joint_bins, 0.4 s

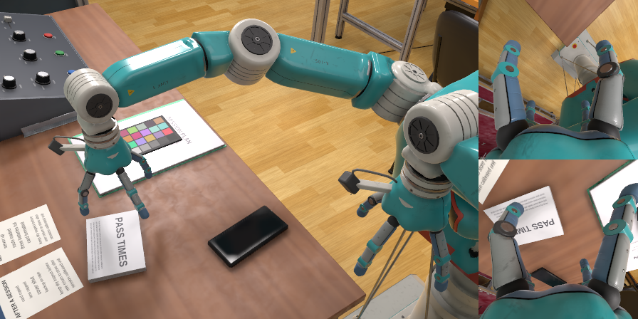R joints 113 58 -111 42 -55 88 -8, 633 -424 78, 0 3 -100, -98 -19 0, 123, tips 0 -69 123, 94 0 110, 0 68 123, -92 0 112. L joints 126 32 -66 96 -61 98 6, 355 -13 184, 0 0 -100, 0 -100 0, 126, tips 0 73 123, 73 0 123, 0 -73 123, -73 0 123. Torso joints 205. Camera 751 189 703, -39 -62 -68, -85 53 1

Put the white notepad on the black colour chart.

111 82 131 68 139 130 191 248 128 128 128 128 128 128 128 128 128 128 128 128 128 128 128 128 128 128 128 255 128 128 128 128 128 128 128 128 128 128 128 128 128
